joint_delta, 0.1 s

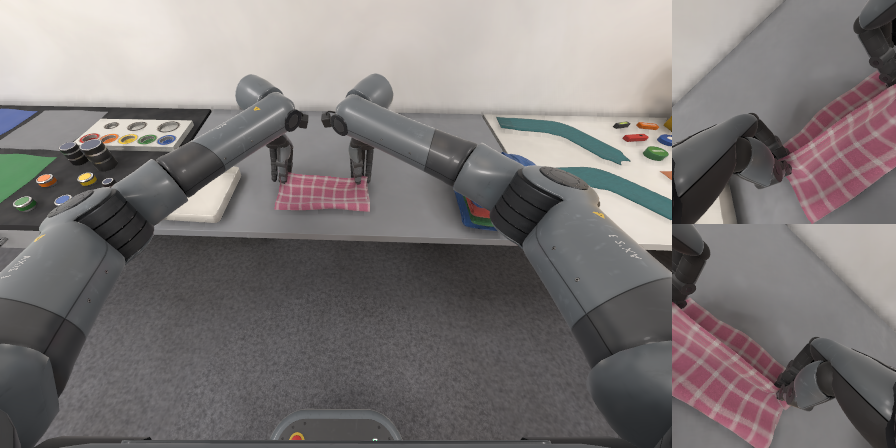R joints 73 28 -63 65 65 -83 51, 679 -55 824, -41 0 -91, 91 -4 -41, 0, tips 14 44 123, 24 49 124, 6 52 126, -13 48 121. L joints 64 34 -52 69 60 -84 39, 684 136 822, -40 1 -92, -91 4 40, 0, tips 15 -44 122, 24 -51 125, 6 -50 126, -13 -48 121. Torso joints 543. Base. Head 0 50. Camera 127 0 1293, 64 0 -77, 0 -100 0

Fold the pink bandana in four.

R501488494476493517492500t508534481i498478489m500486493r499501500 L500505482502501519506500t507468482i498523489m500513492r500499500 B500500500 E500500
